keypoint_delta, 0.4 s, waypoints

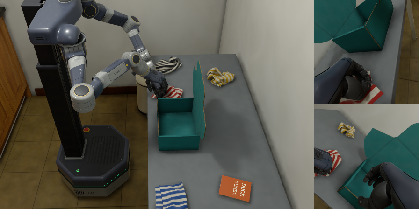R -11 1041 1205, 0 100 0, 98 0 20, 35, tips 15 22 124, 21 71 125, 4 71 125, -13 72 122, -27 74 110. L -3 1228 1357, 2 100 -3, -70 4 71, 0, tips 15 -48 121, 20 -61 126, 5 -51 122, -13 -54 121, -27 -56 110. Base. Camera 2044, 0 69 72, 100 0 0

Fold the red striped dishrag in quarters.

R500500499496501500505501502t500500500i500500500m500500500r500500500l500500500 L500498498499501503499501503t502491495i501513496m500499501r500502500l500502500 B500500500
